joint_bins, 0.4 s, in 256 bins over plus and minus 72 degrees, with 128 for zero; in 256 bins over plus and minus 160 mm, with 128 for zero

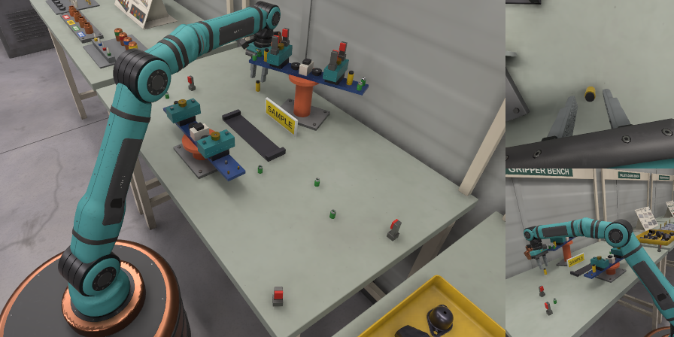R joints -26 29 67 0 95 3, 813 374 61, -16 -7 -98, -40 92 0, 40. Base. Camera 221 -806 787, 32 67 -67, 90 -44 0

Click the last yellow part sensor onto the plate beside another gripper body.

128 128 132 128 124 128 94 128 128 128
